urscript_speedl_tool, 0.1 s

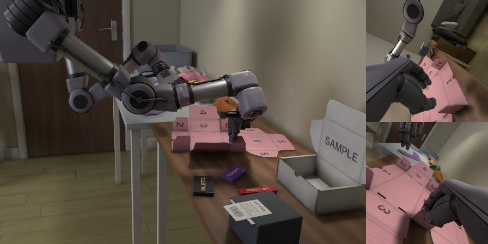R 179 453 1173, -2 97 24, -7 -24 97, 0, tips 15 42 124, 21 54 125, 5 54 125, -12 43 56, -28 40 51. L -18 396 1350, 46 87 -15, -13 24 96, 30, tips 15 -24 124, 22 -69 126, 5 -69 126, -11 -40 66, -27 -38 59. Base. Camera 508, 1 32 95, 100 -3 0

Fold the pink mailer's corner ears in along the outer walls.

speedl(in_tool([-0.006, -0.022, -0.003, 0.00, 0.04, -0.18]), a=5) # right
rq_move(255) # right
set_thumb([0.000, 0.000, 0.000]) # right
set_index([0.000, 0.000, 0.000]) # right
set_middle([0.000, 0.000, 0.000]) # right
set_ring([0.000, 0.000, 0.000]) # right
set_little([0.000, 0.000, 0.000]) # right
speedl(in_tool([0.005, 0.003, 0.080, 0.00, 0.00, 0.00]), a=5) # left
rq_move(174) # left
set_thumb([0.000, 0.000, 0.000]) # left
set_index([0.000, 0.000, 0.000]) # left
set_middle([0.000, 0.000, 0.000]) # left
set_ring([0.000, 0.000, 0.000]) # left
set_little([0.000, 0.000, 0.000]) # left
set_base([0.000, 0.000, 0.00])
